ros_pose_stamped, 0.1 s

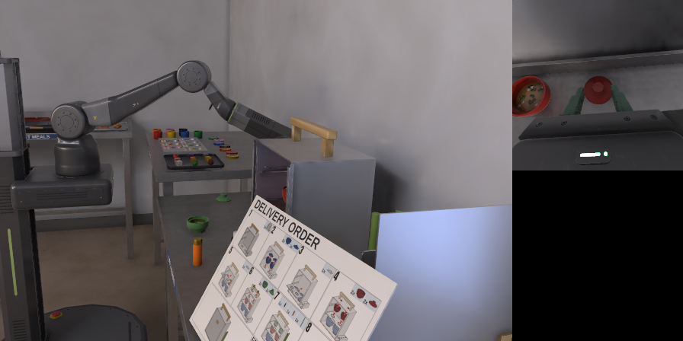R 861 -275 856, 71 0 -71, 0 -100 0, 50. Base. Camera 226 -1624 1306, 27 93 -24, 96 -27 3
pose: {position: {x: 0.8612, y: -0.2752, z: 0.8565}, orientation: {x: 0.923, y: 0.001, z: 0.384, w: 0.002}}
gripper: {position: 0.0504}
base: {forward: 0.0000, left: 0.0000, turn_left: 0.000}

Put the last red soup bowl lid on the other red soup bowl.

pose: {position: {x: 0.8733, y: -0.2751, z: 0.8370}, orientation: {x: 0.923, y: 0.001, z: 0.384, w: 0.002}}
base: {forward: -0.0001, left: -0.0001, turn_left: 0.000}
